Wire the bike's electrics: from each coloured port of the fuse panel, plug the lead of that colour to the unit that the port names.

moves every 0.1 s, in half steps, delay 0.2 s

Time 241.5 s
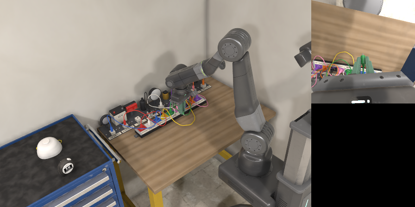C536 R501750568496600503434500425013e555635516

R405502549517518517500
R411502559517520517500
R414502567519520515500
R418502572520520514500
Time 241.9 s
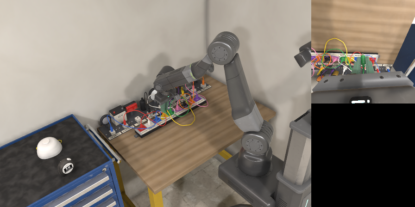C536 R479750577485598517424500435013e544640520

R421506572520520514500
R422514573521520512500
R426526574521520512500
R433546572521518512500
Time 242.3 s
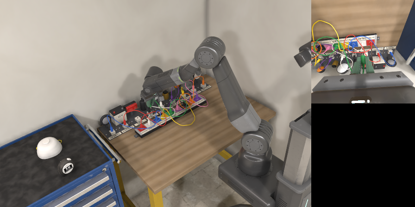C536 R461750592480592532415500447013e531647526

R443562567522518511500
R456578557522520511500
R469590547522520511500
R481588536521516509500
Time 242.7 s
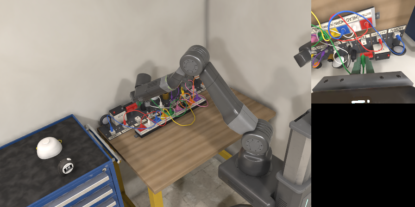C536 R446761607479584549409501460013e517661534

R490580525518514507500
R497562516513510506500
R501544508510506503500
R502524504
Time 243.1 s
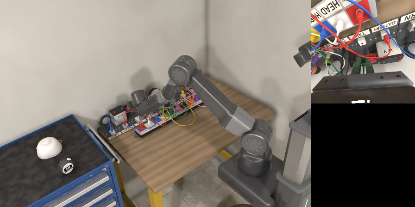C536 R442779614482575563404500472013e508674540

R500512503
hold
R503502500
hold
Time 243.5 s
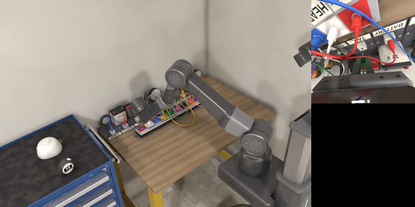C536 R441783615482573566404500473013e506677542

hold
hold
hold
R504498501
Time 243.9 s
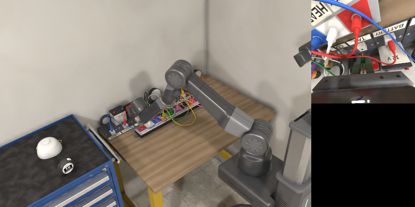C536 R441784615482573566404500473013e506677542

hold
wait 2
R503506500
R504514501
R504516501
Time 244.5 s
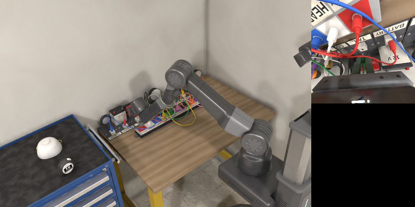C536 R442784615482573566404500473013e506677542

R503512500
R503516500
R503520500
R503524500
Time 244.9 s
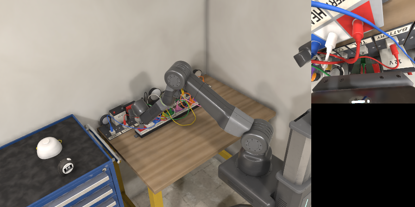C536 R442788616482573566404500473013e505679543

R504528501
R504526501
R504522501
R504514501
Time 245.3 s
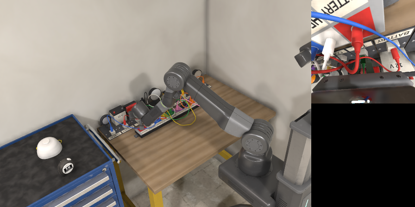C536 R442790615481572567404500473013e504681544

R504504501
R504502501
hold
hold
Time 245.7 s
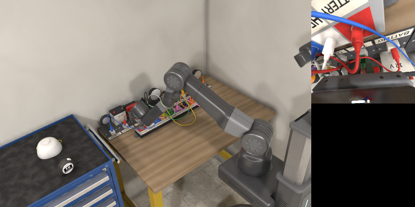C536 R442790616482573566404500473013e504681544

R503498500500500500500
hold
hold
hold
R503498500500500500519
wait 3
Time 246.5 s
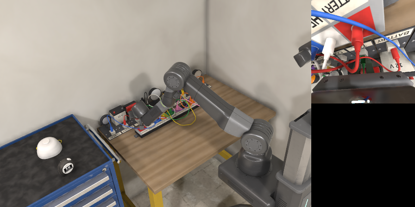C536 R442790616481573566404500473013e504681544

hold
hold
R503492497
R505480491
R508464484497500500500
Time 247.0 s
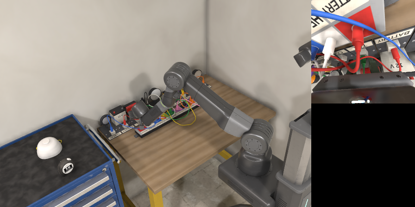C536 R442790616482573566404500473032e505680544

R510446475494498498500
R512428469490496497500
R516416464484492495500
R522412464476490491500
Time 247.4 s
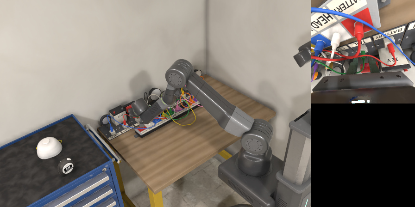C536 R443781611482575564404500472032e509671538

R529412464472488490500
R538416466470486489500
R552420471470486489500
R563426477470486486500
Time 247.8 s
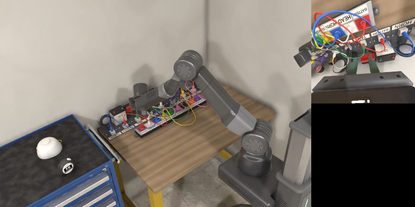C536 R448762603482586548407500464032e521656531

R575434484471486484500
R583444490471486484540
R591454497471486484540
R590462501473486483540
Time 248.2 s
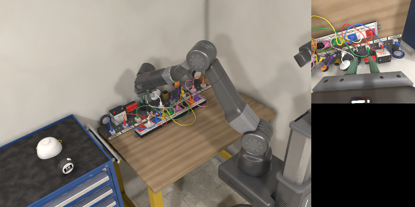C536 R462746599487596526412500453032e534647530

R580470503474488484540
R567476503479490485540
R552482503486492489540
R536488501492496494538
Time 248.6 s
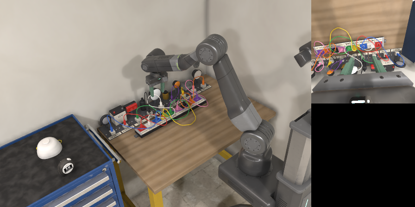C536 R480739599496600505417499444072e541645533

R520494501
R510498500
R506500499
hold
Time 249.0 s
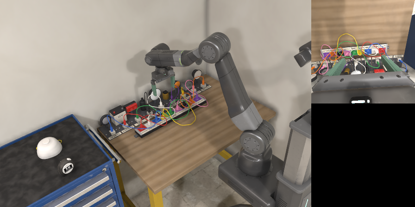C536 R486736599499600500419500442110e542644533

hold
R501498498
hold
hold
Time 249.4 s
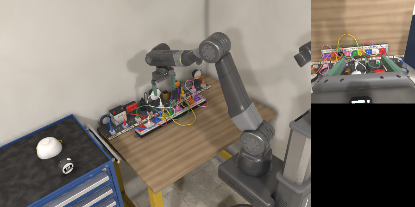C536 R486737599500600500418500442110e543644533

R501498498
hold
hold
hold
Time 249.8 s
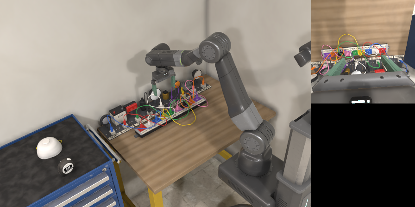C536 R486736599500600500418500442110e542644533

done
